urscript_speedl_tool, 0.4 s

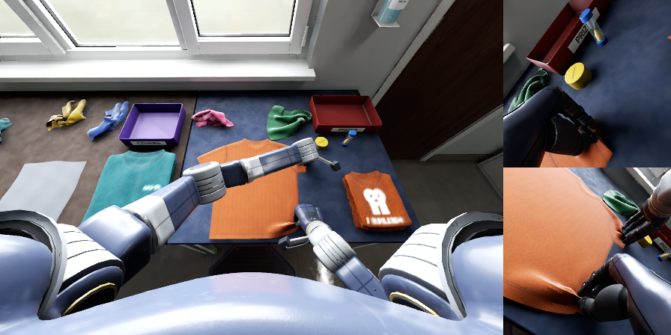R 162 650 150, 0 100 1, -6 -1 100, 0, tips 14 40 125, 21 53 126, 3 48 126, -12 47 122, -28 49 109. L 231 650 398, 0 100 0, -52 0 -85, 0, tips 14 -38 125, 21 -51 126, 6 -50 126, -12 -47 122, -28 -49 109. Base. Head 0 60. Camera 666, 0 87 50, 100 0 0

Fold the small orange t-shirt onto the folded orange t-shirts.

speedl(in_tool([0.000, 0.000, -0.003, 0.01, -0.01, 0.01]), a=5) # right
rq_move(255) # right
set_thumb([0.000, 0.000, 0.000]) # right
set_index([-0.001, -0.002, 0.000]) # right
set_middle([0.000, 0.000, 0.000]) # right
set_ring([0.000, 0.000, 0.000]) # right
set_little([0.000, 0.000, 0.000]) # right
speedl(in_tool([0.001, 0.000, -0.005, 0.00, 0.00, -0.01]), a=5) # left
rq_move(255) # left
set_thumb([0.000, 0.000, 0.000]) # left
set_index([0.000, 0.000, 0.000]) # left
set_middle([0.000, 0.000, 0.000]) # left
set_ring([0.000, 0.000, 0.000]) # left
set_little([0.000, 0.000, 0.000]) # left
set_base([0.000, 0.000, 0.000])
set_head([0.00, 0.00])
